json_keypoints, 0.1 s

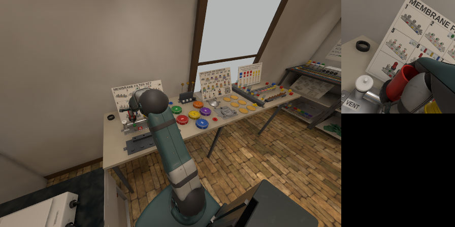R 716 -49 102, 8 19 -98, 93 -37 0, 56, tips 16 12 124, 26 81 126, 9 86 126. Base. Head -38 41. Camera 7 121 709, 60 -47 -65, -62 -79 0
{"arm": {"points": [706.6, -71.6, 219.2, 680.7, -34.9, 101.6, 751.4, -62.9, 101.9], "thumb": [16.2, 12.3, 124.4], "index": [25.7, 81.1, 125.9], "middle": [8.9, 85.6, 125.8]}, "base": [0.0, 0.0, 0.000], "head": [-0.664, 0.711]}

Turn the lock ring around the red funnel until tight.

{"arm": {"points": [712.0, -60.9, 238.6, 667.6, -36.7, 119.1, 763.8, -60.6, 119.6], "thumb": [14.0, -0.1, 123.5], "index": [23.7, 93.8, 124.9], "middle": [7.4, 94.4, 124.8]}}
